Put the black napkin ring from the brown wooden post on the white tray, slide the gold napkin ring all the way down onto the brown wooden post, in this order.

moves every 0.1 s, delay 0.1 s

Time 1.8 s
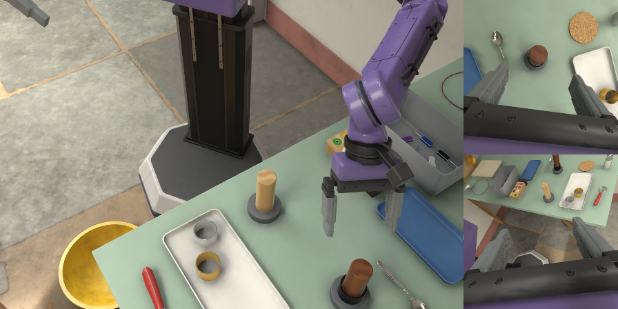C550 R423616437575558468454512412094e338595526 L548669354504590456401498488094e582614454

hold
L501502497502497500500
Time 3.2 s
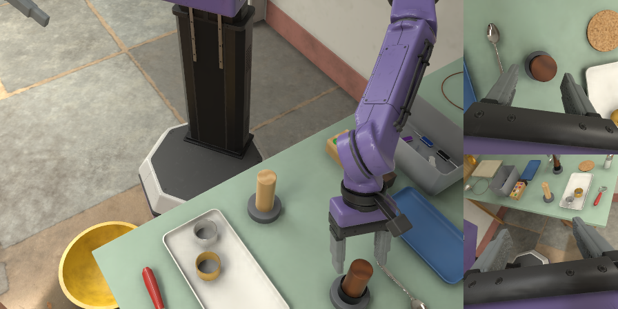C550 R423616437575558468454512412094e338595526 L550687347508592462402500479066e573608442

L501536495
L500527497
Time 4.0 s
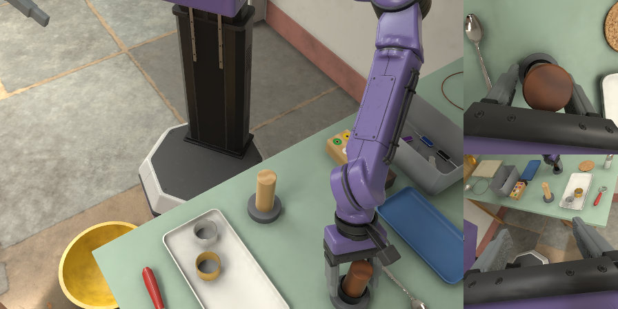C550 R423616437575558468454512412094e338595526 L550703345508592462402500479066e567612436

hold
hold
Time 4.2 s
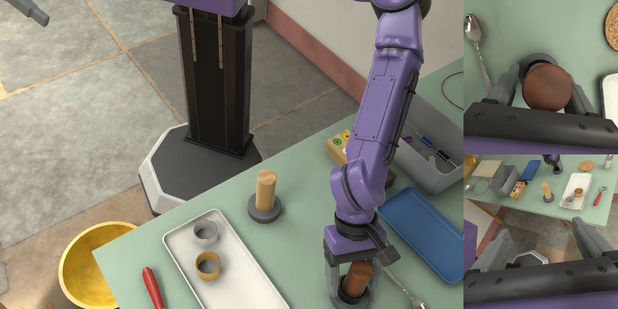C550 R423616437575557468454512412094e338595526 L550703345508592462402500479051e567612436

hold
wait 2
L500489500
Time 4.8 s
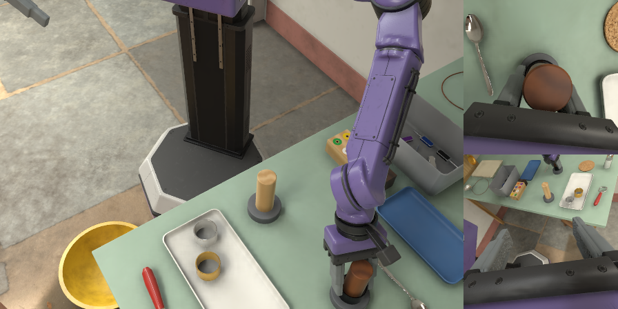C550 R423616437575558468454512412094e338595526 L550702345508592462402500479047e567611436

L500458501
L500455501
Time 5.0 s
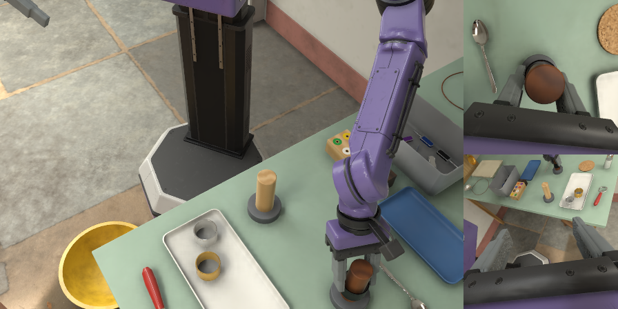C550 R423616437575558468454512412094e338595526 L550696344508592462402500479047e568610437

L500454500
L500454500
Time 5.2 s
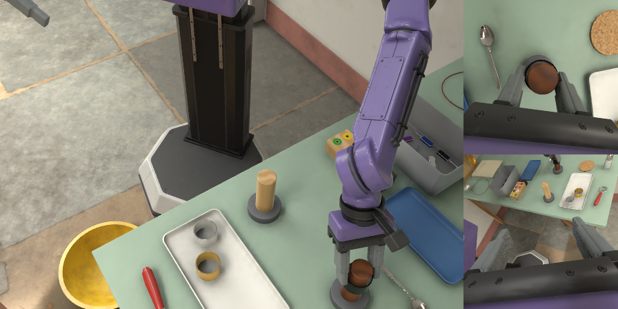C550 R423616437575557468454512412094e338595526 L550689345508592462402500479047e570608439

L498455500
L489458500500504500500
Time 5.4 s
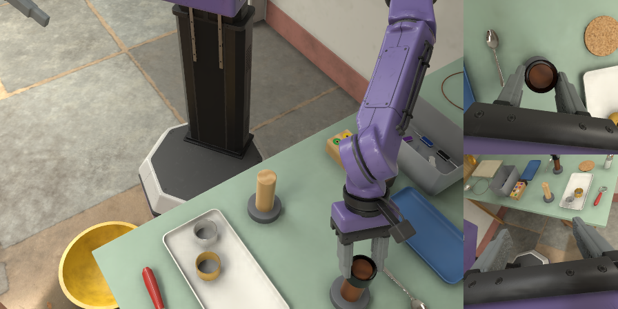C550 R423616437575557468454512412094e338595526 L550682345508592462402500479047e571607441

L478465500500507500500
L462484500500510500500
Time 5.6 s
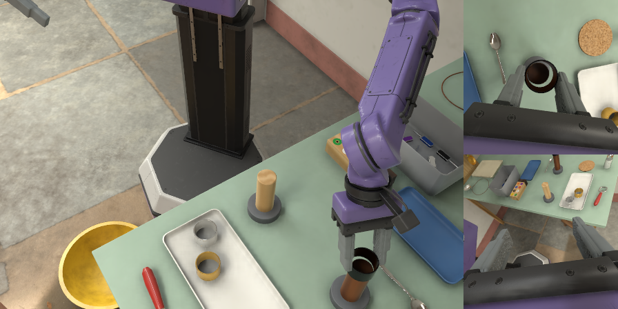C550 R423616437575558468454512412094e338595526 L549676345507592462402500481047e572605442

L448505499500511500500
L439522499500512500500
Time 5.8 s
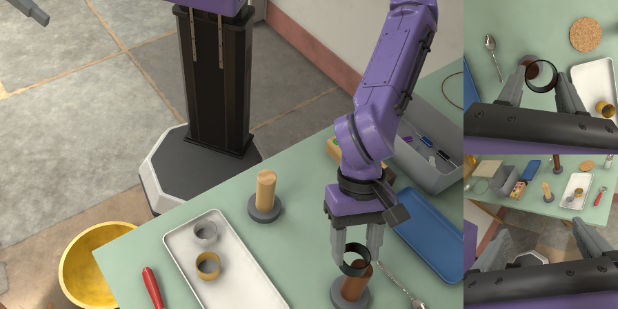C550 R423616437575558468454512412094e338595526 L543673345505592462401500486047e572604442

L435531499500512500500
L433534500500512500500
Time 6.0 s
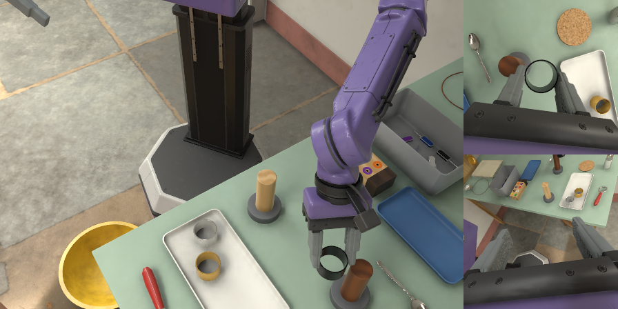C550 R423616437575558468454512412094e338595526 L534676344503592461400500492047e568603439

L433535500500511500500
L435536500500511501500
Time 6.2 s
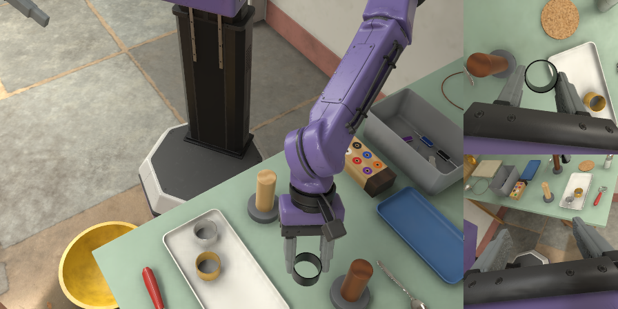C550 R423616437575558468454512412094e338595526 L524682344501592461400501498047e563603435

L439537500500511501500
L448534500499510501500
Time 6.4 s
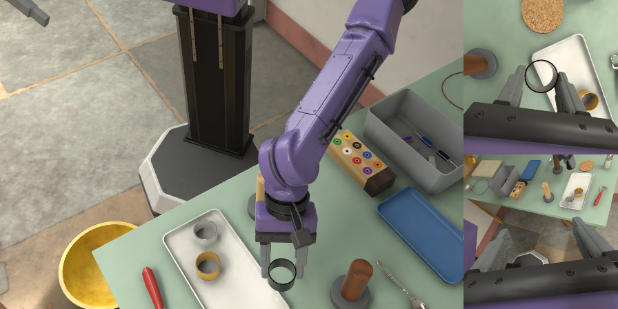C550 R423616437575558468454512412094e338595526 L517686344500592462400501502047e558603431

L459529501499508501500
L474519501
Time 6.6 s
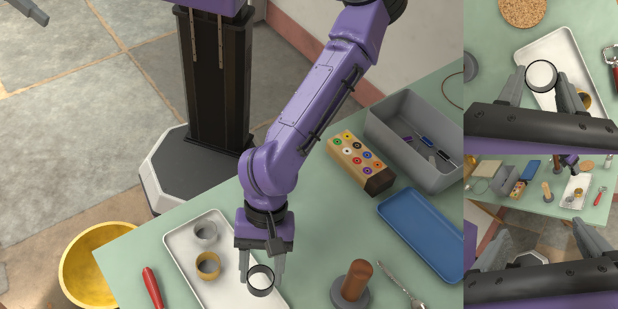C550 R423616437575558468454512412094e338595526 L506692343497592462400500509047e552605427

hold
L495504500500501500500
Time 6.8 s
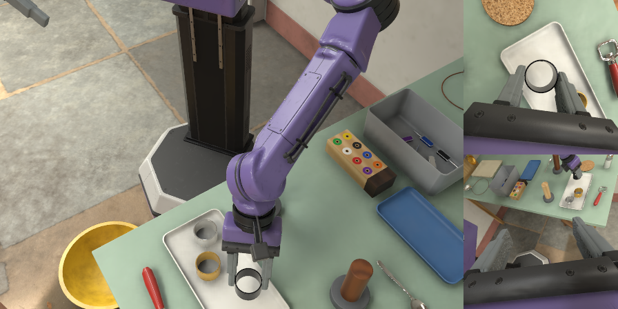C550 R423616437575558468454512412094e338595526 L502696344496592461401500512047e549607426

hold
hold
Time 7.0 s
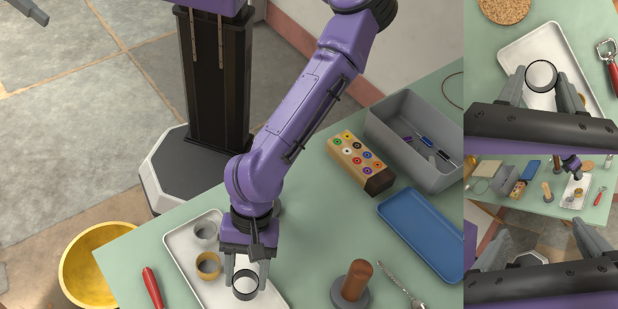C550 R423616437575558468454512412094e338595526 L501696344495592461401500512047e548607425

hold
L500508500
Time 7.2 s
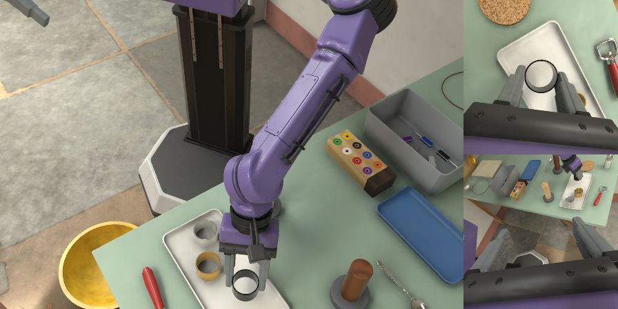C550 R423616437575558468454512412094e338595526 L501696343495592462401500512047e548607425

L500516501
L500523501
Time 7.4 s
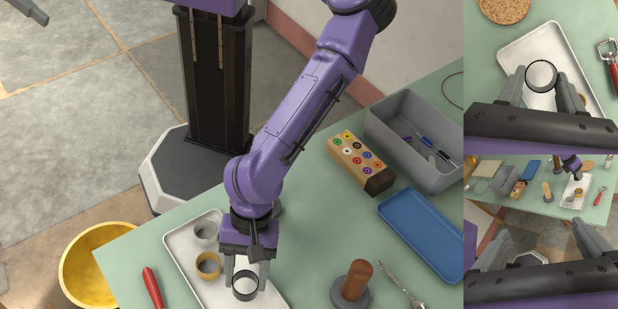C550 R423616437575557468454512412094e338595526 L501697343495592462401500512047e548607425

L499524500
L499522500
